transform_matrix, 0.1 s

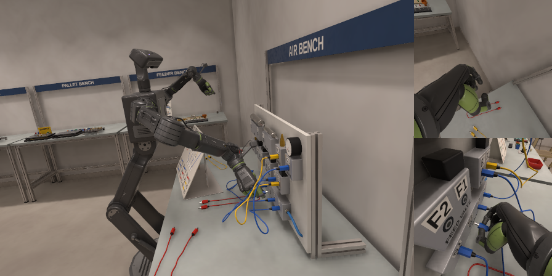R 520 -451 64, 52 3 -86, -3 -100 -5, 2, tips 19 34 106, 19 58 108, 7 45 65, -10 42 58, -21 41 53. L 407 443 411, 56 -40 -73, -21 -92 34, 14, tips 17 -27 106, 18 -67 108, 6 -43 74, -9 -41 66, -22 -39 60. Base. Camera 331 -1334 554, -1 97 -25, 99 -2 -11
right matrix: 0.856 -0.029 0.516 0.520 -0.053 -0.998 0.032 -0.451 0.514 -0.054 -0.856 0.064; gripper: 0.002; thumb: 0.019 0.034 0.106; index: 0.019 0.058 0.108; middle: 0.007 0.045 0.065; ring: -0.010 0.042 0.058; little: -0.021 0.041 0.053
left matrix: 0.801 -0.205 0.563 0.407 0.043 -0.917 -0.396 0.443 0.597 0.341 -0.726 0.411; gripper: 0.014; thumb: 0.017 -0.027 0.106; index: 0.018 -0.067 0.108; middle: 0.006 -0.043 0.074; ring: -0.009 -0.041 0.066; little: -0.022 -0.039 0.060
base: 0.000 0.000 0.000

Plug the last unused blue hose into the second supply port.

right matrix: 0.856 -0.028 0.516 0.522 -0.052 -0.998 0.032 -0.450 0.514 -0.054 -0.856 0.061; gripper: 0.000; thumb: 0.020 0.037 0.104; index: 0.019 0.054 0.107; middle: 0.006 0.045 0.065; ring: -0.010 0.042 0.057
left matrix: 0.801 -0.205 0.563 0.407 0.043 -0.917 -0.396 0.442 0.598 0.341 -0.726 0.411; gripper: 0.013; thumb: 0.018 -0.027 0.107; little: -0.021 -0.039 0.060
